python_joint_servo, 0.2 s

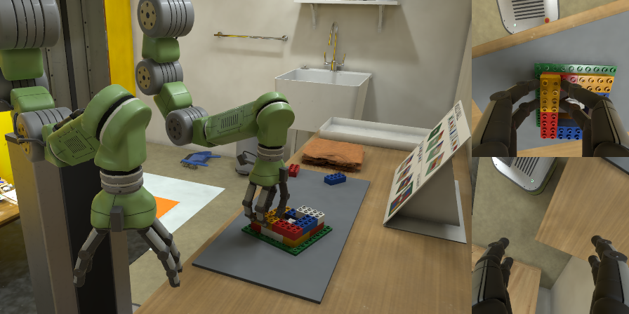R joints 14 -32 86 61 116 152 68, 432 -282 927, 0 0 -100, 82 57 0, 126, tips 18 -74 147, 18 74 147, -18 74 147, -18 -74 147. L joints -11 -14 48 80 115 154 28, 448 126 856, -2 -1 -100, 13 99 -1, 30, tips 18 22 146, 18 -24 147, -18 -24 147, -18 22 146. Torso joints 712. Base. Camera 880 -659 1333, -52 78 -35, 83 56 2
right.servo_j([0.237, -0.560, 1.500, 1.057, 2.028, 2.659, 1.179])
right.gripper.move(0.126)
right.move_thumb(0.018, -0.074, 0.147)
right.move_index(0.018, 0.074, 0.147)
right.move_middle(-0.018, 0.074, 0.147)
right.move_ring(-0.018, -0.074, 0.147)
left.servo_j([-0.185, -0.240, 0.837, 1.396, 2.012, 2.693, 0.485])
left.gripper.move(0.030)
left.move_thumb(0.018, 0.022, 0.146)
left.move_index(0.018, -0.024, 0.147)
left.move_middle(-0.018, -0.024, 0.147)
left.move_ring(-0.018, 0.022, 0.146)
torso.move(0.712)
base.move(0.000, 0.000, 0.000)

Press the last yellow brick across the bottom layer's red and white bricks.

right.servo_j([0.237, -0.565, 1.501, 1.062, 2.028, 2.659, 1.179])
left.servo_j([-0.162, -0.301, 0.967, 1.349, 1.949, 2.763, 0.365])
left.gripper.move(0.038)
left.move_thumb(0.018, 0.027, 0.146)
left.move_index(0.018, -0.029, 0.147)
left.move_middle(-0.018, -0.029, 0.147)
left.move_ring(-0.018, 0.028, 0.146)
